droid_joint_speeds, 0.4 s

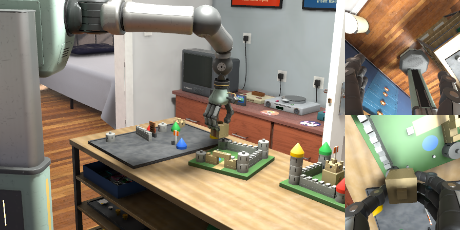R joints 90 94 -111 88 -70 1 -49, 336 -644 120, 0 1 -100, -69 73 1, 44, tips 0 -32 145, 23 30 146, 0 30 146, -23 30 147. L joints 143 38 -130 107 -76 36 -120, 499 252 424, 0 0 -100, 0 -100 0, 126, tips 0 76 145, 23 -74 147, 0 -74 147, -23 -74 147. Torso joints 856. Base. Camera -1348 -641 613, 96 10 -26, 11 -99 1

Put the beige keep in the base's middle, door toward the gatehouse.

[0.04, 0.38, -0.16, -0.03, 0.12, -0.01, -1.01, 0.77, 0.000, 0.000, 0.000, 0.000, 0.000, 0.000, 0.000, 0.000, 0.000, 0.000, 0.000, 0.000, -0.01, 0.00, 0.00, 0.00, 0.01, -0.01, 0.00, 0.00, 0.000, 0.000, 0.000, 0.000, 0.000, 0.000, 0.000, 0.000, 0.000, 0.000, 0.000, 0.000, 0.006, 0.000, 0.000, 0.000]
